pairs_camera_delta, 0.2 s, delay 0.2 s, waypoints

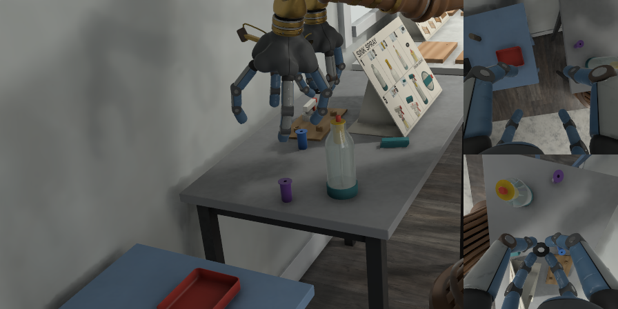R 233 -174 1688, 12 90 41, -40 -34 85, 32, tips 0 -24 179, 26 0 178, 0 27 179, -26 0 179. L 96 -78 1300, -5 86 51, -6 -51 86, 128, tips 0 74 179, 74 0 179, 0 -74 179, -73 0 179. Base. Camera 809, -13 -90 -41

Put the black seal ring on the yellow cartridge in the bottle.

R: position x=+9 y=-5 z=-57 rotation rx=-1.1 ry=-7.4 rz=-4.0 grip=-14 thumb thumb_x=+0 thumb_y=+4 thumb_z=-2 index index_x=-5 index_y=+0 index_z=-2 middle middle_x=+0 middle_y=-5 middle_z=-2 ring ring_x=+4 ring_y=+0 ring_z=-1 | L: position x=+0 y=+0 z=+1 rotation rx=-0.4 ry=+0.0 rz=-0.2 grip=+1 thumb thumb_x=+0 thumb_y=-1 thumb_z=+0 index index_x=+1 index_y=+0 index_z=+0 middle middle_x=+0 middle_y=-1 middle_z=+0 ring ring_x=-1 ring_y=+0 ring_z=+0 | base forward=+0 left=+0 turn_left=+0.0
